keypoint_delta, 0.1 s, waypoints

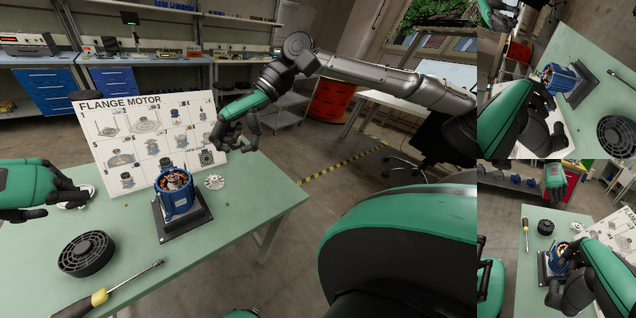R 9 214 279, 2 96 -28, -100 0 -6, 11, tips 17 28 106, 18 65 108, 6 44 74, -10 40 66, -22 39 60. L -302 278 166, -17 93 33, -88 0 -47, 12, tips 17 -28 106, 18 -66 108, 7 -44 74, -10 -40 66, -21 -39 60. Base. Head -33 32. Camera 491, 5 63 77, 100 -8 0

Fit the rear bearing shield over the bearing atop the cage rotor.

R501500500503500501494499500t500500500i500500500m500500500r500500500l500500500 L487509512494503486512501503t498511503i498489501m500501499l501500499 B500501500 E503501
